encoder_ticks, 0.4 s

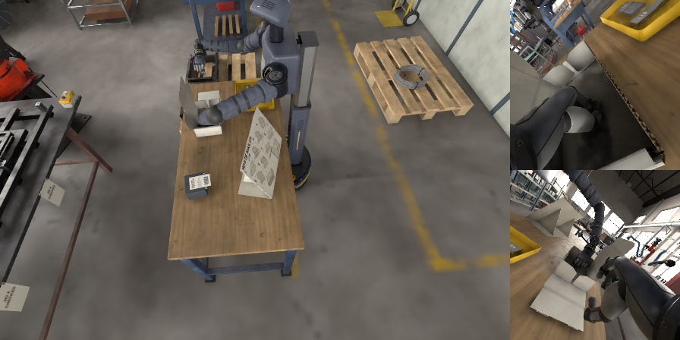R joints 32 39 -12 67 109 -99 -86, 510 -276 144, -1 53 -85, -3 85 53, 24, tips 16 20 106, 17 74 108, 6 44 75, -10 40 66, -21 39 60. L joints 84 25 -131 84 -37 19 106, 480 51 -8, 0 -2 -100, -5 100 -2, 0, tips 34 -65 100, 20 -42 63, 5 -40 64, -10 -37 59, -22 -38 54. Torso joints 742. Base. Camera 185 1219 1280, 2 -53 -85, -100 6 -6
2414,2486,1906,2809,3289,926,1065,24,16,20,106,17,74,108,6,44,75,-10,40,66,-21,39,60,3004,2330,559,3009,1632,2261,3256,0,34,-65,100,20,-42,63,5,-40,64,-10,-37,59,-22,-38,54,742,0,0,2048

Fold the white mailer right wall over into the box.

2451,2483,1897,2718,3287,880,1013,24,16,20,106,17,75,108,6,43,75,-10,40,66,-21,39,60,2994,2313,543,2992,1627,2250,3262,0,33,-52,114,20,-42,63,5,-40,64,-10,-37,59,-21,-37,55,741,0,0,2048
